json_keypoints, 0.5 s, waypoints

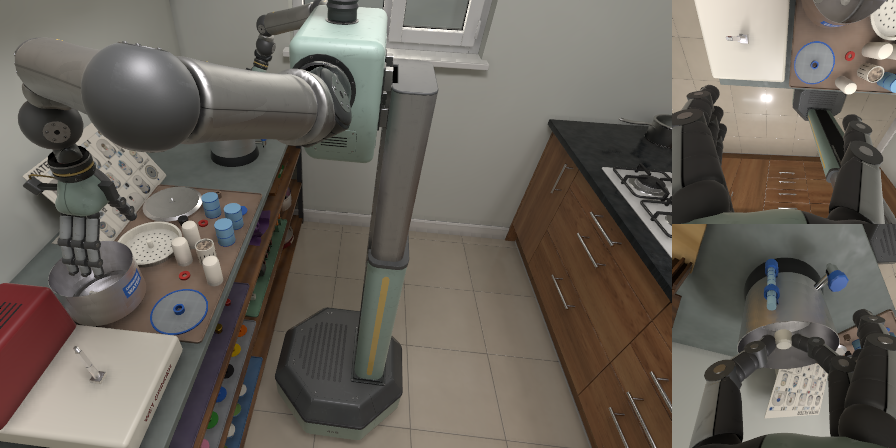R 486 -622 1043, 27 34 -90, -74 67 3, 14, tips 0 -17 145, 23 78 145, 0 15 146, -23 86 142. L 435 398 1221, 0 0 -100, 0 -100 0, 126, tips 0 76 145, 23 -74 147, 0 -74 147, -23 -74 147. Base. Camera -31 862 1723, 7 -75 -66, -99 -12 3
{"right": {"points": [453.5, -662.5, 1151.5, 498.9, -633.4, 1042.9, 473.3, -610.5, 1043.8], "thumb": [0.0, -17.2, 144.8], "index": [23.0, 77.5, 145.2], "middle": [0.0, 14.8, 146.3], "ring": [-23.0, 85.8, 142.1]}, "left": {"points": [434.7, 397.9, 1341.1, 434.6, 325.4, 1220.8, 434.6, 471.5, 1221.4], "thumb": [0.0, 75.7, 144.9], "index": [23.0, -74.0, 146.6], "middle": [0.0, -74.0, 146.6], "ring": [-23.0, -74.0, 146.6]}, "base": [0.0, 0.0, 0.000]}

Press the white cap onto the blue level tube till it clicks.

{"right": {"points": [452.7, -678.8, 1135.8, 492.7, -645.9, 1027.1, 477.9, -632.5, 1027.5], "thumb": [0.0, -8.2, 140.8], "index": [23.0, 77.4, 145.3], "middle": [0.0, 0.8, 140.3], "ring": [-23.0, 88.0, 140.2]}, "left": {"points": [434.6, 398.2, 1341.0, 434.3, 325.7, 1220.7, 434.3, 471.8, 1221.4]}, "base": [0.0, -0.1, 0.000]}
